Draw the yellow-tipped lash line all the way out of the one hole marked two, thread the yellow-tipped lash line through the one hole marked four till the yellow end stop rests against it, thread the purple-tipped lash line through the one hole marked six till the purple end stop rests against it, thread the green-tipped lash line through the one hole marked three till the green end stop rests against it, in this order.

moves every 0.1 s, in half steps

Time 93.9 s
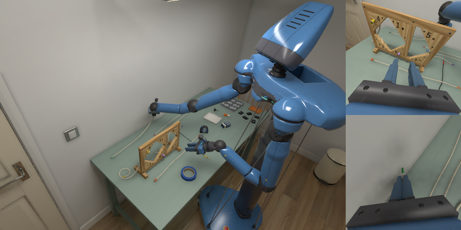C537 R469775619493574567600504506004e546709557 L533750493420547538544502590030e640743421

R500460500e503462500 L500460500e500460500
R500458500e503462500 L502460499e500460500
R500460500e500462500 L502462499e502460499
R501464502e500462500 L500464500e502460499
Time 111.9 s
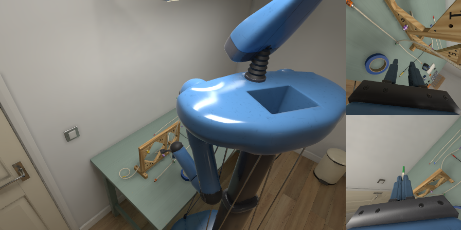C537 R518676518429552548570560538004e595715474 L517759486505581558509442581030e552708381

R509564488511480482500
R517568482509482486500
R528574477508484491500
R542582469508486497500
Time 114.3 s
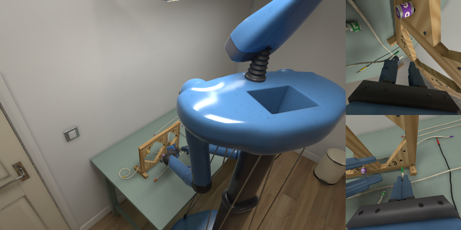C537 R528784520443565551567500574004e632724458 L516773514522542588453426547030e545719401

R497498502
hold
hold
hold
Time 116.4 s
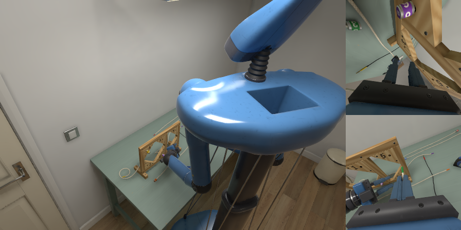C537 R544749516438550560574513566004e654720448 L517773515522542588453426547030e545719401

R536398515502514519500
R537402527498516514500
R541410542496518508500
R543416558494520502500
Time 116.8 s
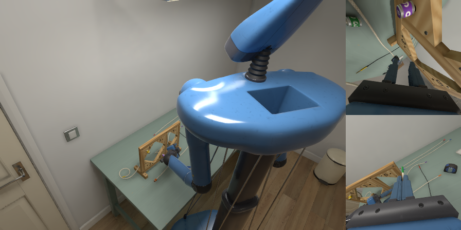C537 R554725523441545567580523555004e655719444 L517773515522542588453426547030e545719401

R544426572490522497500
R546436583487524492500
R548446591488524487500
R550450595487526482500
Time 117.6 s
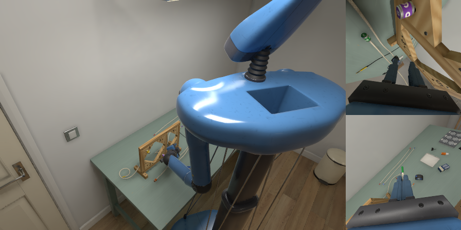C537 R575702561477564573597513518004e622723471 L517773515522542588453426547030e545719401

R536512545493514488500
R522548516494504492500
R510578490495496496500
R500596470497490500500
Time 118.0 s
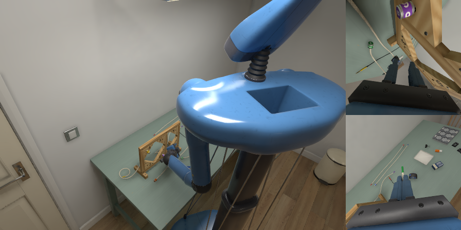C537 R579715563482569570598509516004e623723471 L517773515522542588453426547030e545719401

R495604464498488501500
R494606462497488502500
R493606463497486502500
R490604463498486501500
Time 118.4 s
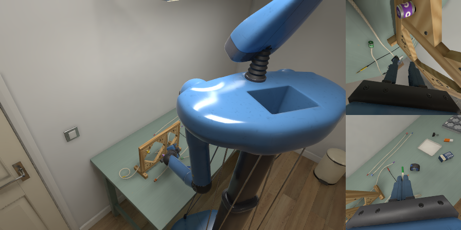C537 R578738555475570567596510525004e633724455 L517773515522542588453426547030e545719401

R482602459497484500500
R472598456497482500500
R460592453500478500500
R449584448503476500500
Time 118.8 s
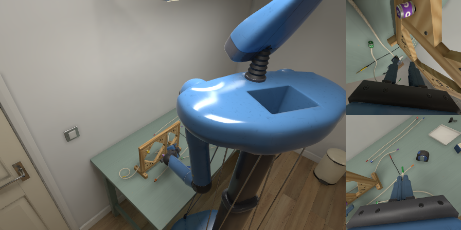C537 R571760545466571562592510539004e640723447 L517773515522542588453426547030e545719401

R438574444504474499500
R427566442504474499500
R419556441506472498500
R413546440508472497500
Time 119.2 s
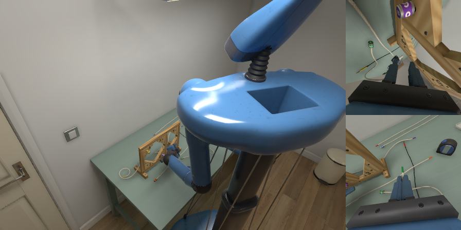C537 R555774532455568558582506557004e643723448 L517773515522542588453426547030e545719401

R410542442509472498500
R412540446510472500500
R421534454507476500500
R432524466507482500500
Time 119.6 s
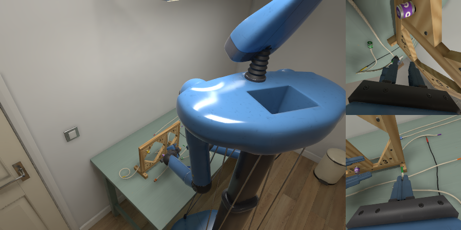C537 R537782521446565553570501571004e639723454 L517773515522542588453426547030e545719401

R445514486504488499500
R456508501
R464502509500498500500
R473498510
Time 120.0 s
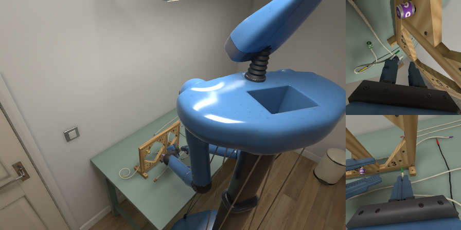C537 R528784521444564552567500574004e631724458 L517773515522542588453426547030e545719401

R485496506
hold
R500500500
hold
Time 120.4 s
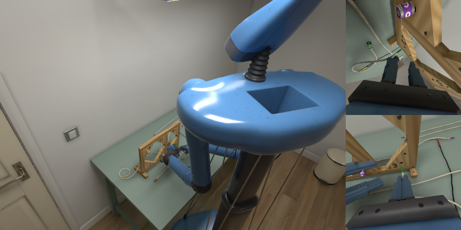C537 R526784521444564552567500574004e629724459 L517773515522542588453426547030e545719401

hold
hold
hold
hold
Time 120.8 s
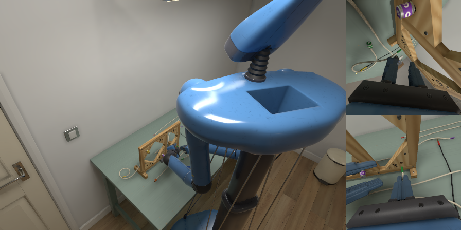C537 R526784522444564552567500574004e629724459 L517773515522542588453426547030e545719401

R500498500
hold
R497500502
R492502506
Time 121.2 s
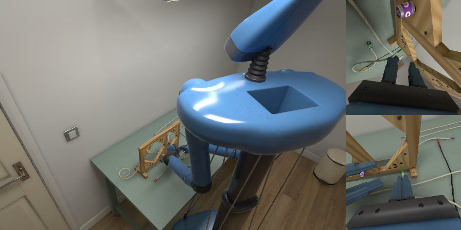C537 R526784522444564552567500574004e629724459 L517773515522542588453426547030e545719401

R490500510
R490500510
R492500509
R492500509500500503500
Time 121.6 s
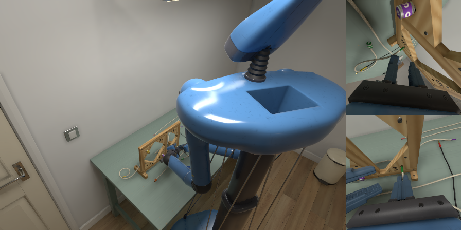C537 R524784524444564552567500574004e626724460 L517773515522542588453426547030e545719401

R490498507
R492500506500500500500
R494500505
hold
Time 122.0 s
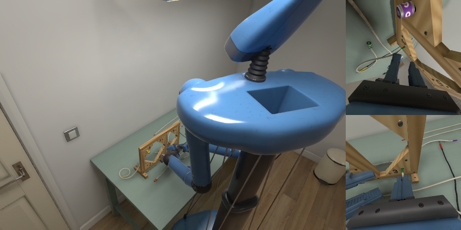C537 R522784525443564552567500574004e624724461 L517773515522542588453426547030e545719401

hold
hold
hold
hold
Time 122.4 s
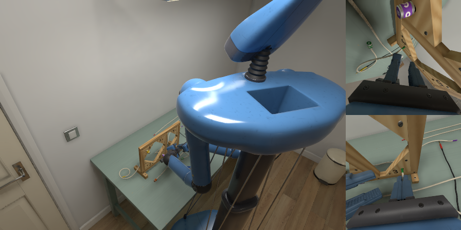C537 R522784525443564552567500574004e624724461 L517773515522542588453426547030e545719401

R503500500
hold
hold
hold
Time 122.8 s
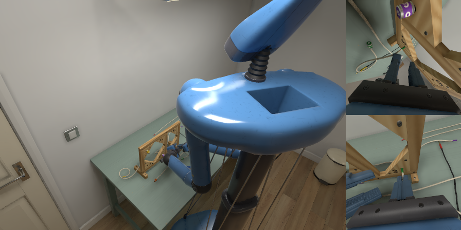C537 R522784526443564552567500574004e625724461 L517773515522542588453426547030e545719401

L495492494499500506500
L489484488496498515500
R495498504 L477474479493496530500
R490498507 L467462472491496544500
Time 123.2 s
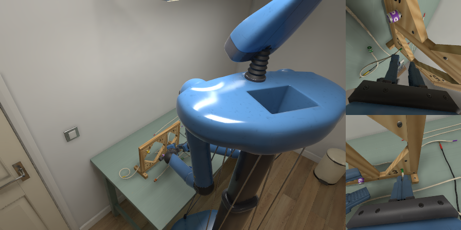C537 R522784526443564552567500574004e624724462 L513769511512549586465421550030e547717397

R488498511 L461452464489494553500
R487500512 L457448462486494558500
R487500512 L454446462483494560500
R487498512 L453446460483494560500
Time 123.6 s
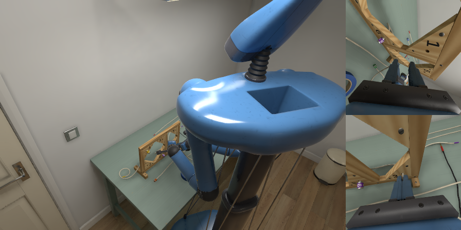C537 R519784529443564552567500574004e621723463 L504757503485558580499419559030e550712387

R488498511 L453446460481494559500
R490500510 L453446460480494560500
R492500506 L453446460480494560500
L453446460477494559500
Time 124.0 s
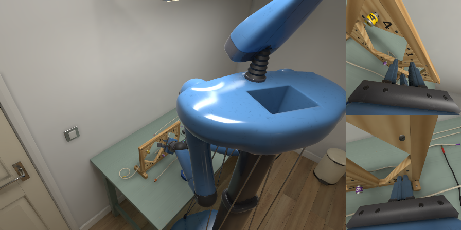C537 R517784531443564552567500574004e618723465 L494745494456557570530436571030e545708378

L451446461475494556500
L451444464473494557500
L449446468469492555500
L448448474467492552500
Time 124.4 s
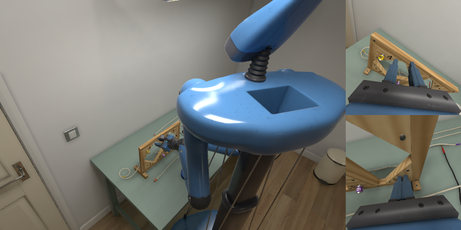C537 R517784530443564552567500574004e618723465 L483733486432547556547469583030e538707374

L444452485461492549500
L442456499458494544500
L445472523457496527500
L453490550458496507500
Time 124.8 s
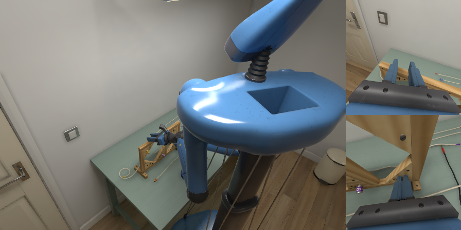C537 R517784530443564552567500574004e618723465 L472726487419541542548505588030e537714385

L463514577464500482500
L476534598473502463500
L488546608479502451500
L501554606481502444500
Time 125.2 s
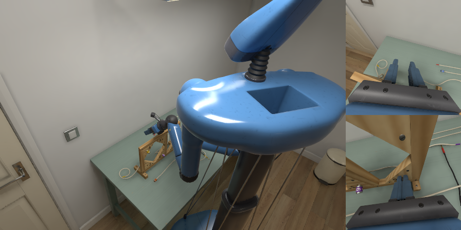C537 R517784531443564552567500574004e618723465 L466733510436571529552512585030e530724419

L513560598480504443500
L524562589475504443500
L540566577473506443500
L552570566471506444500
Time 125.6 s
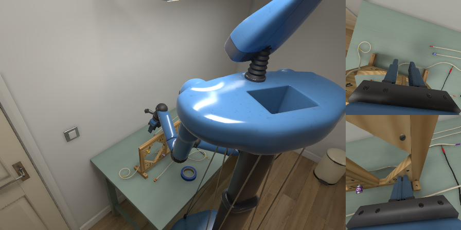C537 R517784530443564552567500574004e618723465 L471746527468593517557505582030e519721448

L565574551471508447500
L577576537469510448500
L588578524469512451500
L591576515469512455500
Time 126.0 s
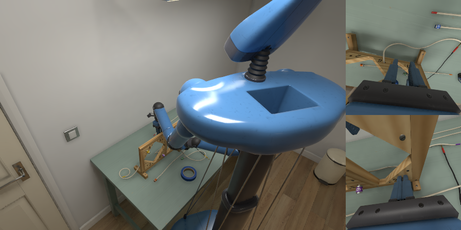C537 R517784530443564552567500574004e618723465 L490765536511599491565500576030e512713466

L583570511475510459500
L570562510479510466500
L553550508485508474500
L538538504491504482500
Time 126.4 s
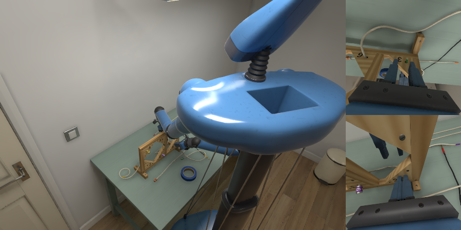C537 R517784531443564552567500574004e618723465 L504777539533591475569495572030e510704479

L526532501493502488500
L519528498497500492500
L513526498499500496500
L508528497
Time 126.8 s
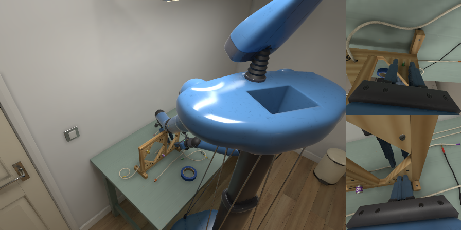C537 R517784530443564552567500574004e618723465 L507784538538588472570493571030e508699485

L504526499
L504524499500500500470
L503514500
L502504499
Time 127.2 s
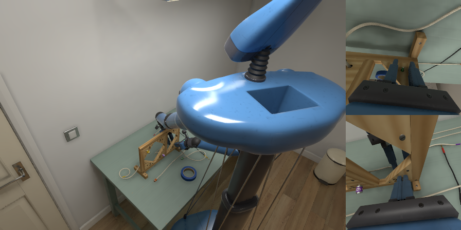C537 R517784531443564552567500574004e618723465 L508788538538588472570493571030e507694490

hold
hold
hold
hold
hold
